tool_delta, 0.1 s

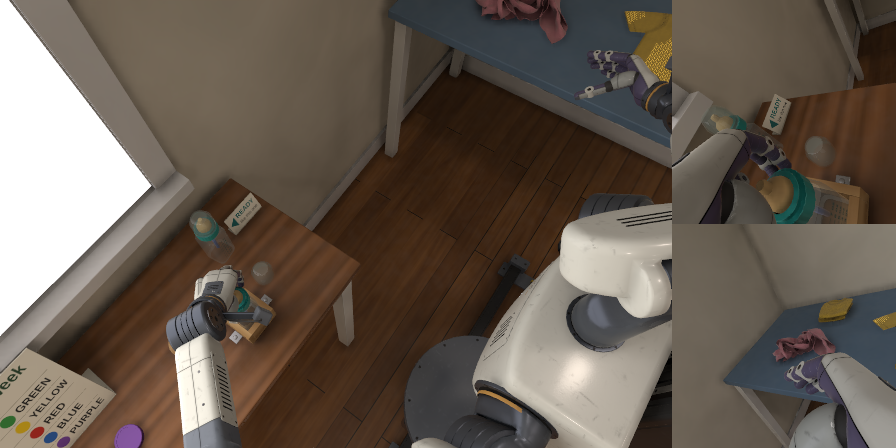R 495 795 727, -79 48 38, 43 -1 90, 96, tips 15 -12 123, 21 106 124, 4 106 125, -13 107 122, -28 104 102. L -247 938 289, 1 100 1, 8 1 -100, 59, tips 15 -10 125, 23 -83 126, 6 -84 125, -10 -40 66, -21 -39 59. Base. Camera 1083, -4 90 44, 100 5 0

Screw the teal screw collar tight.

R500500500 L501500500500500469501t500500500i500500500m500500500r500500500l501500500 B500500500
